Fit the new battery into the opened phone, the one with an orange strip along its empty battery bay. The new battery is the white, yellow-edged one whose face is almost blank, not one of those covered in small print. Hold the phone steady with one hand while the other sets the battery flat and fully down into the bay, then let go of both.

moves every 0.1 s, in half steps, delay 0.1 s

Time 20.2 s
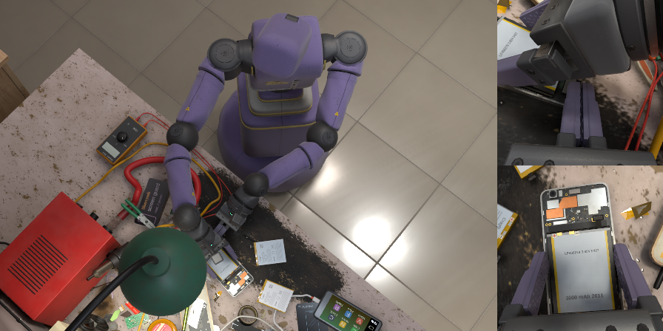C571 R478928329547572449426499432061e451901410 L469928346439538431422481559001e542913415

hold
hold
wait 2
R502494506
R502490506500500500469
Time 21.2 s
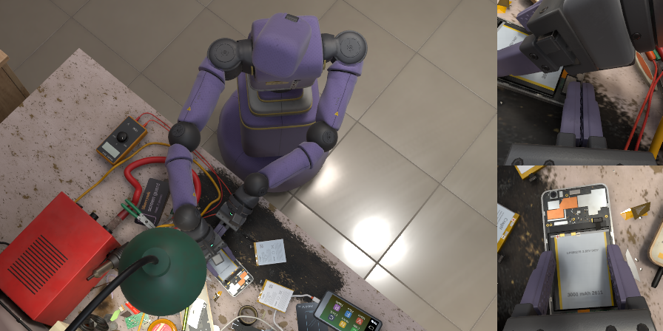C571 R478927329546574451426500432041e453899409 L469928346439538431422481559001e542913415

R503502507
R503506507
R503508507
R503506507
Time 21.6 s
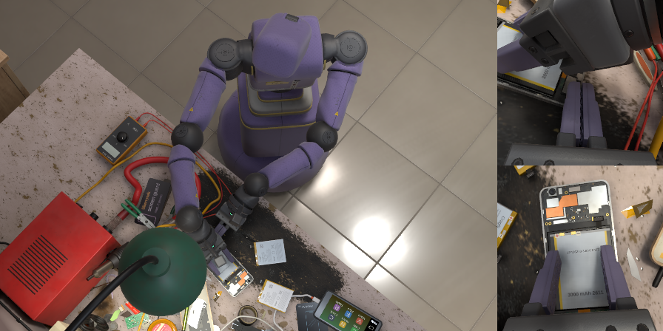C571 R479928329543577452427499432037e455899408 L469928346439538431422481559001e542913415

hold
hold
R502492510500500500504 L509492507502500499506
R498478518 L517480510
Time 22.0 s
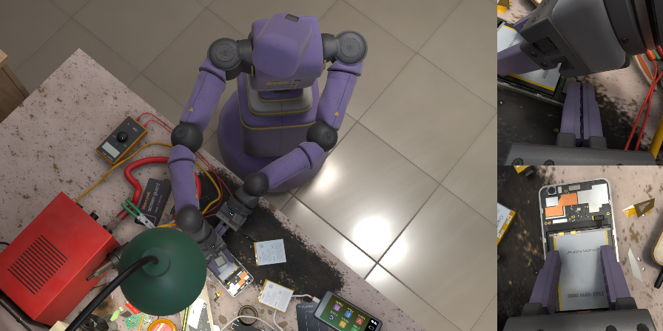C571 R479929329544576452426499432037e455899408 L469928346439538431422481559001e542913415

R489450537 L540464519
R480430559500498500523 L562454527500500500519
R478430569 L567458529
R479440566500500500531 L562468527500502500525
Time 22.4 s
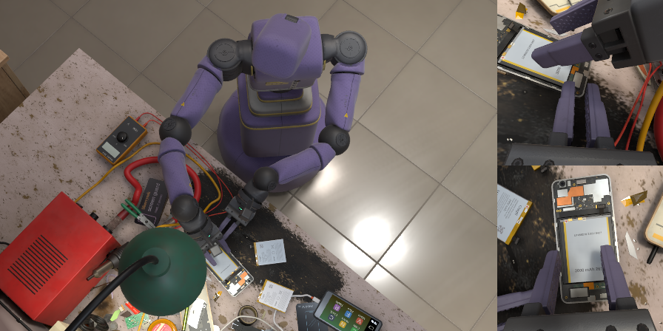C571 R476919336544576452427499432037e445897413 L477921349439539431421480559017e553914413

R483458550 L552476523
R491472532 L543482517500500500525
R496486517 L538484515
L534484515500500500512
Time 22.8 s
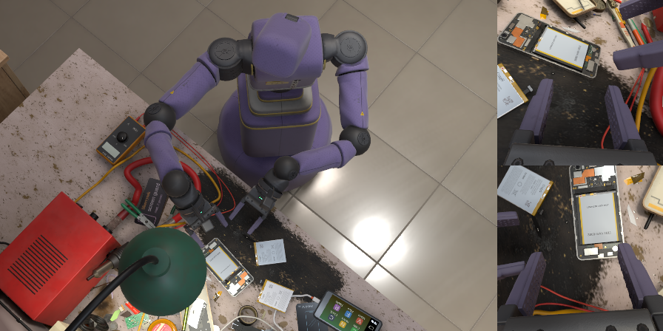C571 R472910346544576452427499432068e437894420 L489916353438539431422481559056e565914413

L526488511
L518492508
hold
L504498505
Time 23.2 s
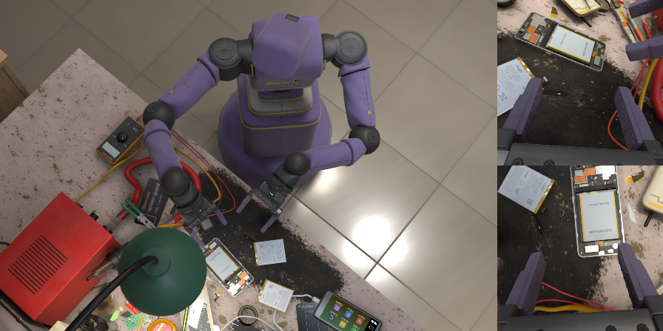C571 R471909347544576452427500432068e437894420 L495913355439539431422481559068e570914413

hold
hold
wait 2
R504498505 L501498504
L502496506
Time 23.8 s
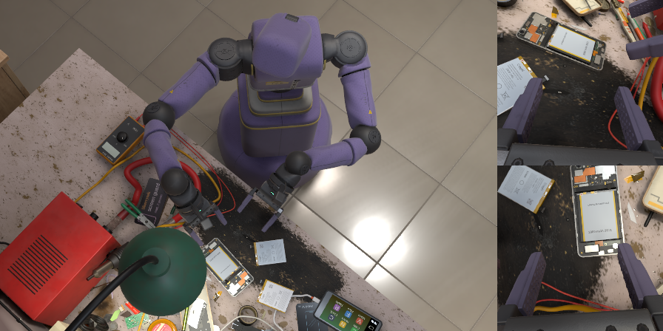C571 R471909347544576452427500432068e437894420 L495913356439539431422481559068e571914413

R503498503
hold
hold
hold
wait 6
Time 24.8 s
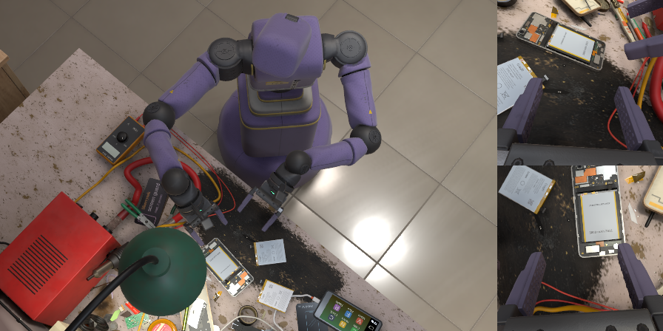C571 R472909347544576452427500432068e437894420 L495913356439539431422481559068e571914413

hold
hold
hold
hold
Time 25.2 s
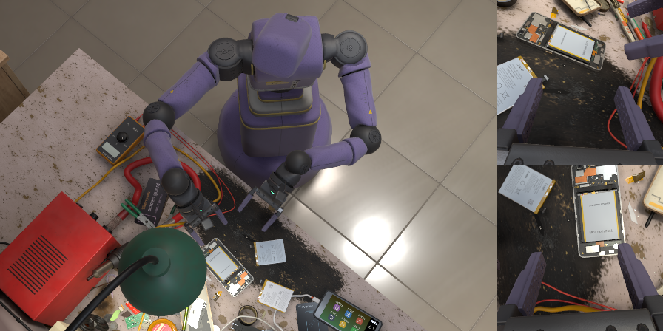C571 R472909347544576452427500432068e437894420 L495913356439539431422481559068e571914413

hold
hold
hold
hold
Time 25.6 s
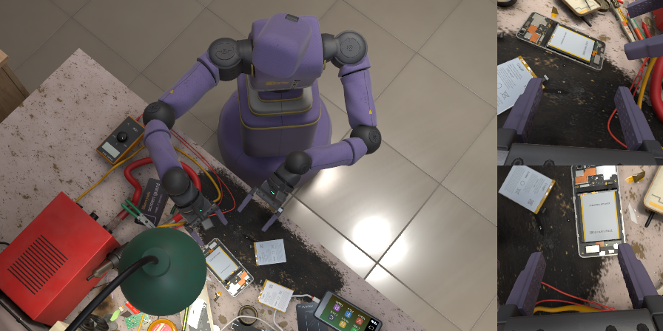C571 R472909347544576452427500432068e437894420 L495913356439539432422481559068e571914413

done
